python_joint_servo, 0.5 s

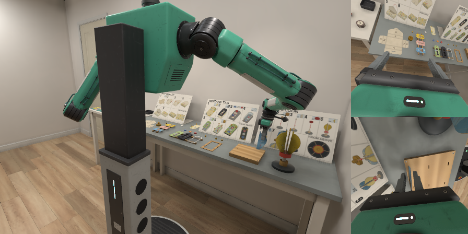R joints 40 51 -57 77 66 -74 -66, 592 -439 109, 0 5 -100, -100 8 0, 21. L joints -29 19 59 121 78 -80 145, 331 560 302, 76 -22 -61, -17 -97 15, 110. Torso joints 854. Base. Camera -557 -529 500, 81 53 -26, 55 -83 2
right.servo_j([0.705, 0.898, -0.998, 1.338, 1.159, -1.294, -1.156])
right.gripper.move(0.021)
left.servo_j([-0.501, 0.337, 1.038, 2.113, 1.361, -1.394, 2.525])
left.gripper.move(0.110)
torso.move(0.854)
base.move(0.000, 0.000, 0.000)

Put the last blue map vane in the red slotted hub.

right.servo_j([0.699, 0.889, -1.000, 1.321, 1.153, -1.280, -1.162])
right.gripper.move(0.000)
